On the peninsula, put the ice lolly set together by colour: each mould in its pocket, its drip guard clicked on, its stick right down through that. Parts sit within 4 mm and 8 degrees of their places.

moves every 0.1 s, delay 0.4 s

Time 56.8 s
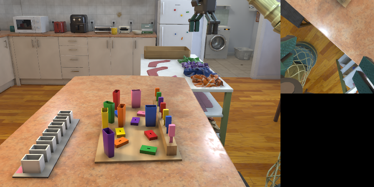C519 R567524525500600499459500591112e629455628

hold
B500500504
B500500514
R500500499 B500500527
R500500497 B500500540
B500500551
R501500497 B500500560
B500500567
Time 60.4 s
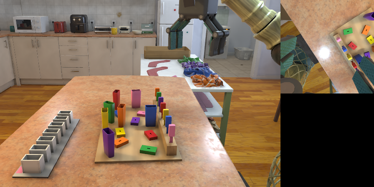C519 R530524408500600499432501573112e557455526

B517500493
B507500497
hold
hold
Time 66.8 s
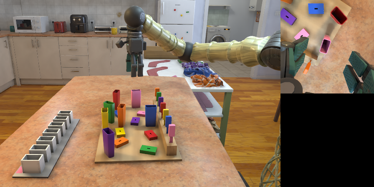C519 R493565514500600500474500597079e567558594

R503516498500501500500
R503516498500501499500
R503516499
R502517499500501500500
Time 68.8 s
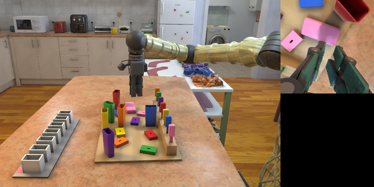C519 R495589514501600500477500597019e574561598

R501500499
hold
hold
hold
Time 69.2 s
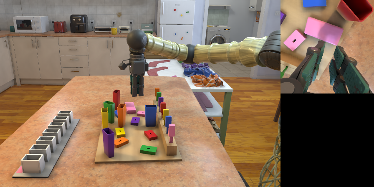C519 R496588513501600500477500597021e573561598

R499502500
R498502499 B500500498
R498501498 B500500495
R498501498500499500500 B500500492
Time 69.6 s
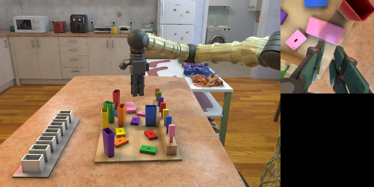C519 R496588512501600500476500597021e574561598

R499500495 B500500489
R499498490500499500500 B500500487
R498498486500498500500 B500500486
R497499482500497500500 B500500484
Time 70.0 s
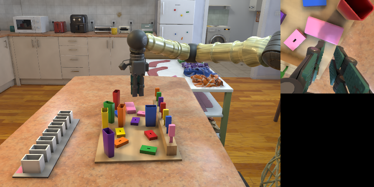C519 R496589513501600500477500597021e574560599

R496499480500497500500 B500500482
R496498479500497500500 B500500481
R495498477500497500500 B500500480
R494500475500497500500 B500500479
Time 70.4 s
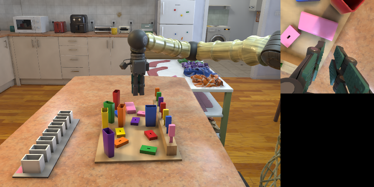C519 R497589517501600500479500598021e577558602

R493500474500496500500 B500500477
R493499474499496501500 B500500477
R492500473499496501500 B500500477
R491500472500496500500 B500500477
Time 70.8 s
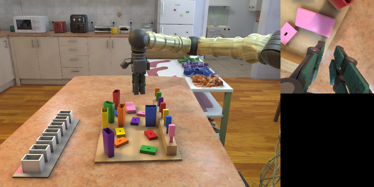C519 R498588519502600500480500598021e578550605

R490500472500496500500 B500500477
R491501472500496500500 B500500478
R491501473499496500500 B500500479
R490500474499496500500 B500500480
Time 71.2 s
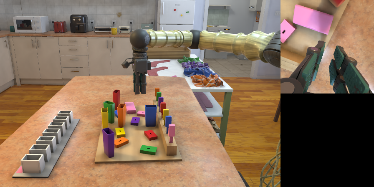C519 R499588521501600500481500598021e579541608

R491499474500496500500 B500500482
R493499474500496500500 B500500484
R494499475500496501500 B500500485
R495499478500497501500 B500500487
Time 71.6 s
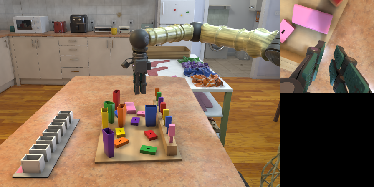C519 R499589521501600500481500598021e580531609

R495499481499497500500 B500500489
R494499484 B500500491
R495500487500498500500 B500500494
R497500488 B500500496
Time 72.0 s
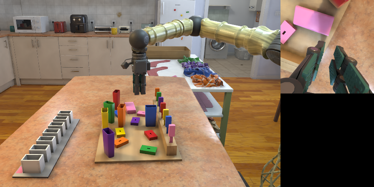C519 R498588520501600500480500598021e578523608

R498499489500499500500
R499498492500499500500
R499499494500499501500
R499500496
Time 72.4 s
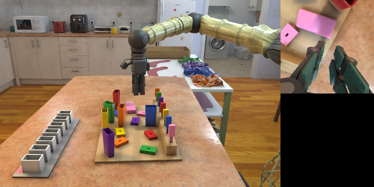C519 R497589518501600500479500598021e577518606

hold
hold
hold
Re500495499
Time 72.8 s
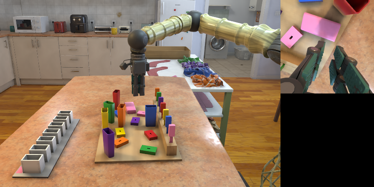C519 R497588515501600500478500598021e575516605

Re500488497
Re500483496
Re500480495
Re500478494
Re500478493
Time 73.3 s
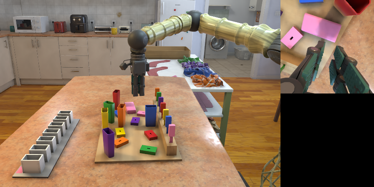C519 R497588515501600500478500598021e575516604

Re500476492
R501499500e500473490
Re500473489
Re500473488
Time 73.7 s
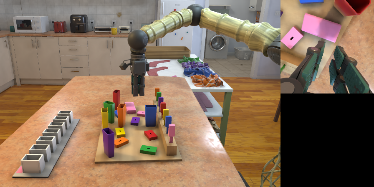C519 R497588514501600500478500598021e575507602

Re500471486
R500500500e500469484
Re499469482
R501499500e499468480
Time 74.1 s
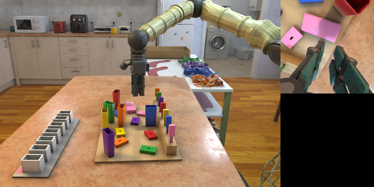C519 R497588514501600500478500598021e575496598

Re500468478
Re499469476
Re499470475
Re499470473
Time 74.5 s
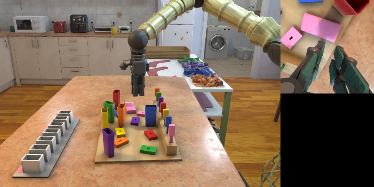C519 R497589514501600500478500598021e575483592

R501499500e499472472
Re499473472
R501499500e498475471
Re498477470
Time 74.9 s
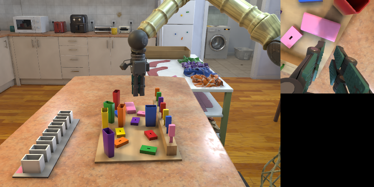C519 R497589514500600500478500597021e575469581

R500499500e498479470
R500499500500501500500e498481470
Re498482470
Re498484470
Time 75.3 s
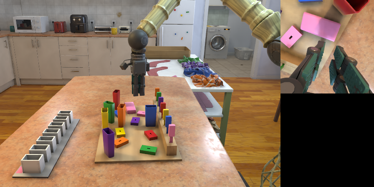C519 R497588514500600500478500597021e575457569

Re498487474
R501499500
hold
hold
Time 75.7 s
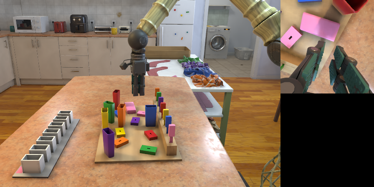C519 R497588514500600500478500598021e574448556

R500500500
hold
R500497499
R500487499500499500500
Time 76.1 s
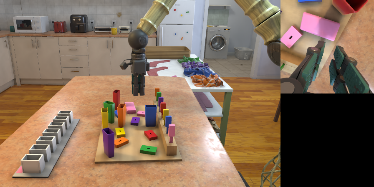C519 R497588514500600500478500598021e574445549

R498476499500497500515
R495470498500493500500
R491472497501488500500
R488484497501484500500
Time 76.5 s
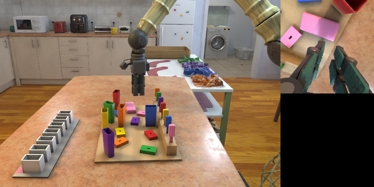C519 R497588515501600500478500598021e574445549

R486497497500483500500
R486503498500483499500
R487503497500482500500e490516512
R487502496500482500500
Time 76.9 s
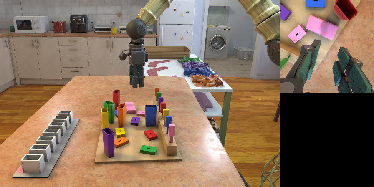C519 R494576514500600500468500595036e579442552

R487501496499483500500
R487502496499483500500
R487503497500483501500
R487502497500483501500
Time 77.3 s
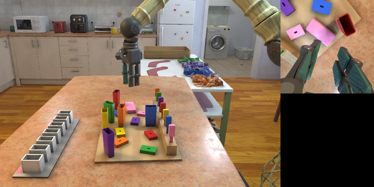C519 R488576513501600501444500583036e575447556

R488502496500482500500
R487501496500482500500
R487502496500483500500e491514506
R487502497500484501500
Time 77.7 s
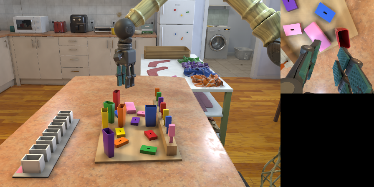C519 R482577511501600500424500565036e571453559

R489502497500485500500
R491501497500487500500
R494501497500491500500
R497500498500496501500
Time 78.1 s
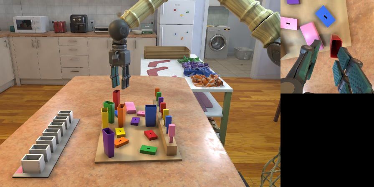C519 R476578510501600500409501542036e566459561

hold
R501499500500500500500
hold
R500501500
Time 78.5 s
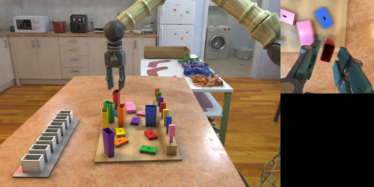C519 R472579509501600501403501523036e563463561

R501505500
R503509501499499501500
R502514500
R501516500
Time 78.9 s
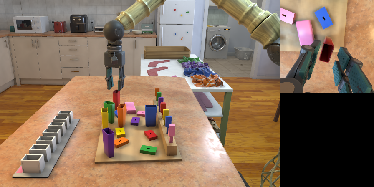C519 R472579509500600501403500522036e563463562

R500516499
R500513499e495507500
R501507500e497505501
Re499502501
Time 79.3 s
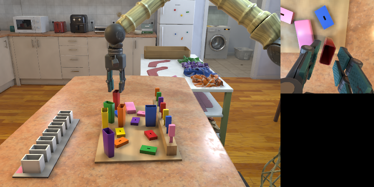C519 R472583509500600500402500522036e562465562

hold
R501499499500500500485
hold
hold
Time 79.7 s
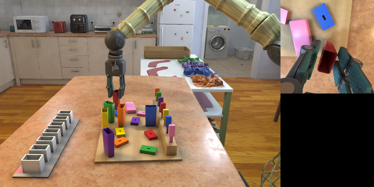C519 R472589509500600500402500521036e560467562

hold
hold
hold
hold
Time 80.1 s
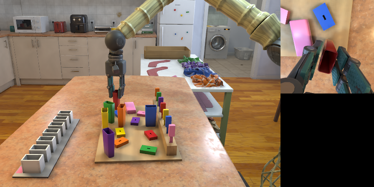C519 R473589509500600500402500521022e560467562

hold
R500500501
R499501502
R499501502
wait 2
R497489498500503500500
R493478495500506500500
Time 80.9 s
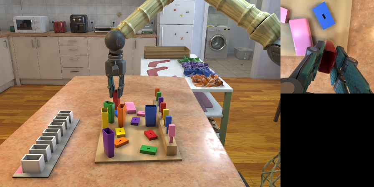C519 R472589510500600500402500522023e560468562

R486479490501511500500
R479487485501516500500
R475493483500518500500e485500475
R475495484500518500500e485502476
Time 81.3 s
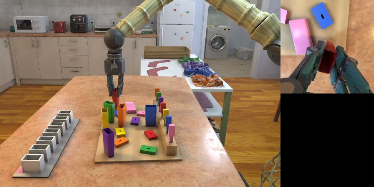C519 R471586510500600499403500525023e561467562

R476494485500518501500e486502474
R476492484500518501500e486502473
R477493483500518500500e486503473
R476494484501519500500e486504472
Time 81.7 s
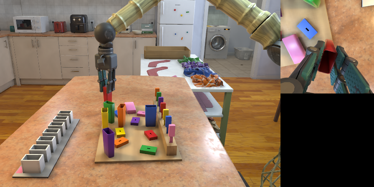C519 R462581504500600500412500547023e557465553

R476494485501519501500
R476493484500518501500
R476493484500518501500
R476494484500518500500
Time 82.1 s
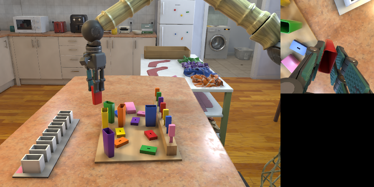C519 R451578496501600500428501570023e551466541

R476494484500518500500
R476494484500518501500
R476493484501518501500
R476493484501518501500
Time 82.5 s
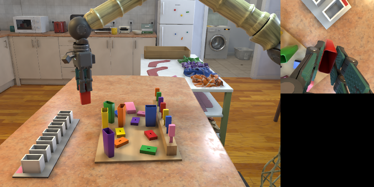C519 R440575490501600500451500587023e545469528

R477494483500518501500
R478497485500517500500
R484506490500512500500
R491514494500507501500
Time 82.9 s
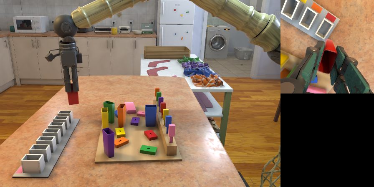C519 R429572482501600500477500597023e539474515

R497511498
hold
hold
R501499499
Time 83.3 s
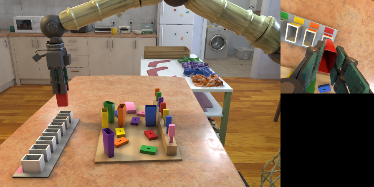C519 R421574477501600500499500600023e534483505

hold
R503501500
R508504501
R509506501499501501500
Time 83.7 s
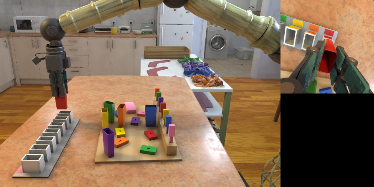C519 R421575477501600500500500600023e533485504

R505508501
R501513500500500500500e497507504
R500521499
R500527500
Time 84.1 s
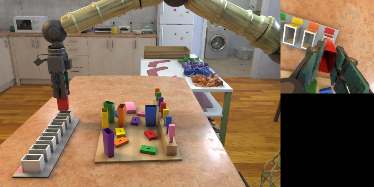C519 R423577477500600500500500600023e534483505

R500530500
R500525500
hold
hold
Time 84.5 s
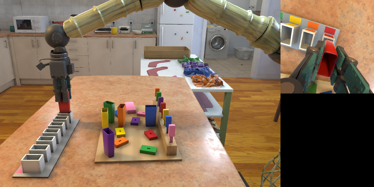C519 R423582477499600500501500600022e533484506

hold
hold
hold
hold
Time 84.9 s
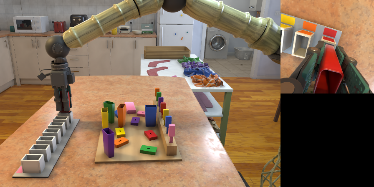C519 R423591477500600500501500600021e532488506

hold
R501499499500500500497
hold
R500500500500500500496
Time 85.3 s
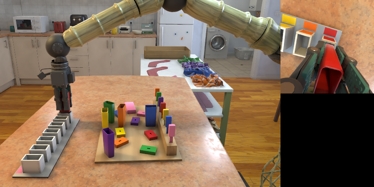C519 R423590477500600500501500600021e532488506

hold
hold
R501495503
R501489508
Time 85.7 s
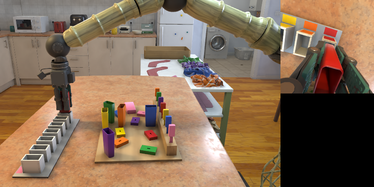C519 R423590477500600500501500600020e532488506

R501489517
R501495525
R501502528
R501505528
R501512520
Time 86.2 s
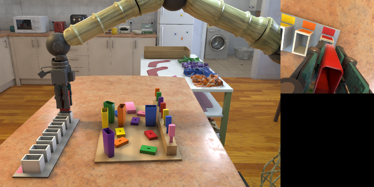C519 R423588479500600500501500600020e532487507

R501521509
R500526501
R500525499
R501518500
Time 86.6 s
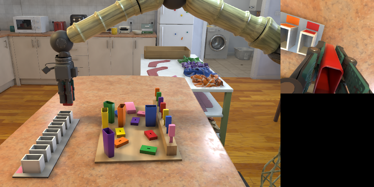C519 R423588489500600499501501600020e533486514

R501512500
R501506499
R500502499
hold
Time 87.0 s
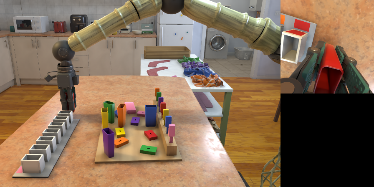C519 R423599493500600500501500600020e531491515

hold
R501500500500500500512
hold
hold
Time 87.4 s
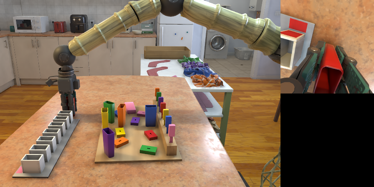C519 R423602493500600500501500600020e531493514

R500499499
hold
R501494499
R501487500
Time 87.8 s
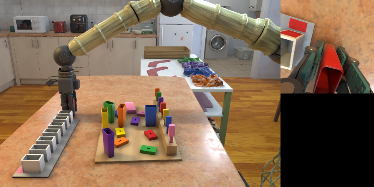C519 R424602493500600499501501600033e531493515

R500480500
R500477499e504491504
R500480499
R501486500
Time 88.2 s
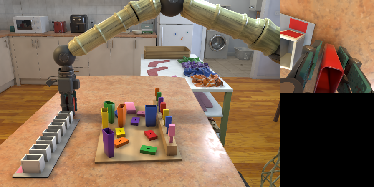C519 R423602493500600499501501600032e531493515

R501493500
hold
R500499500
R500499500500500500488
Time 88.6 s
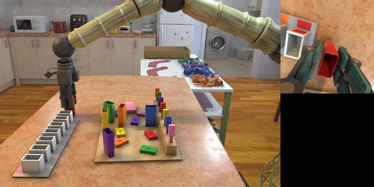C519 R423593493500600499501501600032e532488516

hold
hold
hold
R500496499
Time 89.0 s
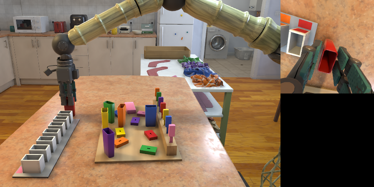C519 R423591493500600499501501600032e533487516

R500485498
R500474494
R500464485
R498462476
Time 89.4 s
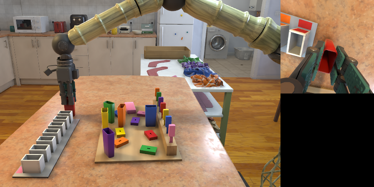C519 R423591493500600499501501600023e533488516

R497469468
R496481467
R497498475
R499509486
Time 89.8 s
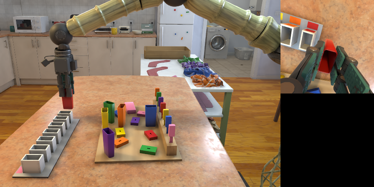C519 R423579489500600499501501600023e535483514

R500509495
hold
hold
hold
